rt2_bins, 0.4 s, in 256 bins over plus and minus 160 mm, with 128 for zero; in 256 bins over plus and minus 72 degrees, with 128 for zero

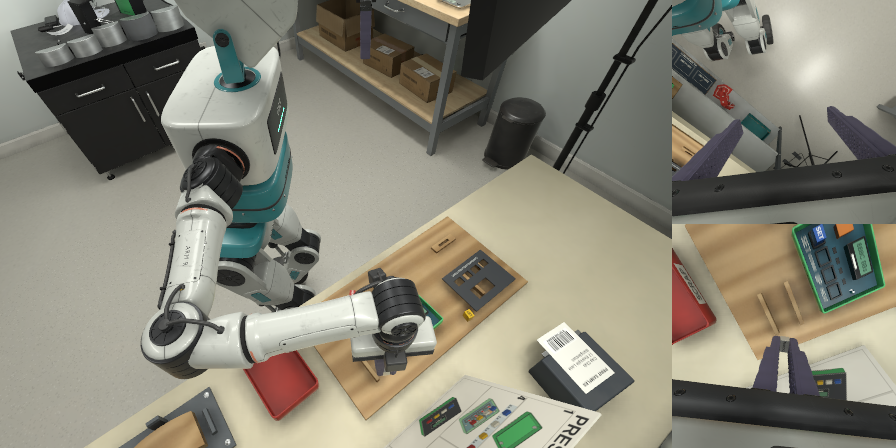R 391 -506 950, 0 -1 -100, 99 13 0, 13. L 347 271 1196, 0 0 -100, 0 100 0, 128. Base. Camera 342 -722 1662, -7 62 -78, 100 5 -5

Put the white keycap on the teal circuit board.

0 133 157 130 128 128 60 241 128 128 128 128 128 128 0 128 128 128
